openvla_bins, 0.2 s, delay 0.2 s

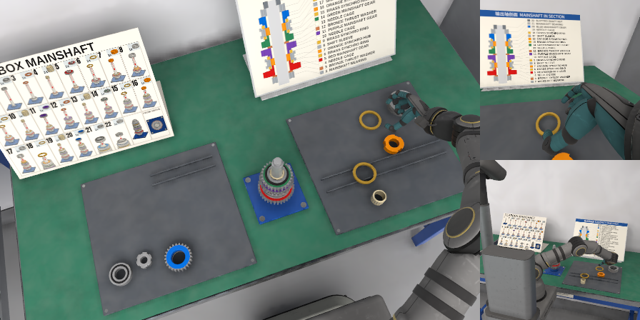R 370 -116 1042, -64 21 74, 17 -90 41, 39, tips 13 4 97, 13 75 98, 5 37 62. Base. Camera 983, -5 -42 -91

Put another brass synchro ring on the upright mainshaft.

128 128 128 128 128 128 123 128 128 128 128 128 128 128 128 128 128 128 128
